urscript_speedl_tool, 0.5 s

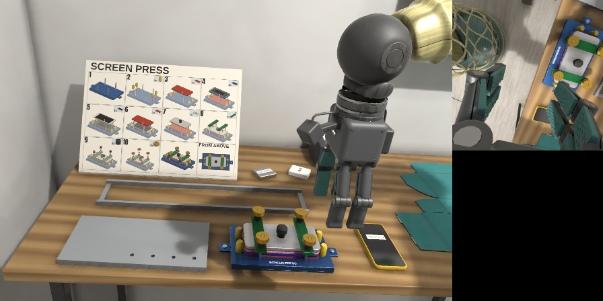R 192 321 475, 0 100 0, -2 0 100, 70. Base. Camera 533, 3 46 89, 100 -7 0

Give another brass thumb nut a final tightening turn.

speedl(in_tool([0.001, -0.008, -0.005, 0.00, 0.00, 0.00]), a=5)
rq_move(95)
set_base([0.000, 0.000, 0.000])
